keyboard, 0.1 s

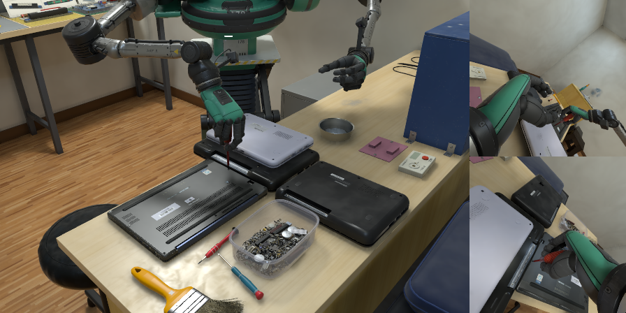R -28 489 883, -10 99 3, 70 10 -71, 9, tips 15 33 124, 24 58 125, 6 56 125, -10 43 56, -22 42 51. L 239 377 1042, -89 2 -46, -46 3 89, 42, tips 15 -18 124, 23 -75 126, 6 -75 125, -10 -40 66, -21 -39 60. Base. Camera 584, -1 51 86, 100 2 0

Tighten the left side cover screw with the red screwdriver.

R> e9 x9
